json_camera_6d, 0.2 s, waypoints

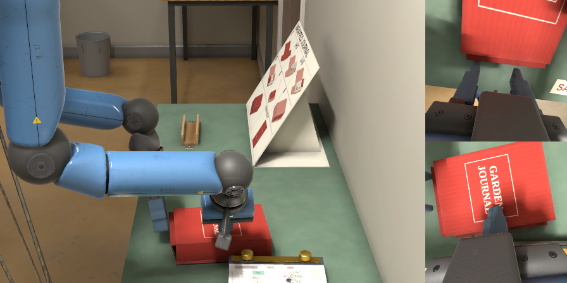R 23 172 1369, -4 53 85, 100 -4 7, 0. L -107 161 1425, 16 94 30, 8 29 -95, 50. Base. Camera 792, -1 -91 -42
{"right": {"position": [0.023, 0.172, 1.369], "rotation": [-0.073, -0.845, 0.529, 0.997, -0.042, 0.071], "gripper": 0.000}, "left": {"position": [-0.107, 0.161, 1.425], "rotation": [0.984, -0.176, 0.030, 0.080, 0.289, -0.954], "gripper": 0.050}, "base": [0.000, 0.000, 0.000]}

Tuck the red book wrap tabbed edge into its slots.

{"right": {"position": [0.022, 0.178, 1.372], "rotation": [-0.073, -0.845, 0.530, 0.997, -0.043, 0.069], "gripper": 0.001}, "left": {"position": [-0.099, 0.171, 1.430], "rotation": [0.984, -0.173, 0.032, 0.082, 0.290, -0.954], "gripper": 0.050}, "base": [0.000, 0.000, 0.000]}
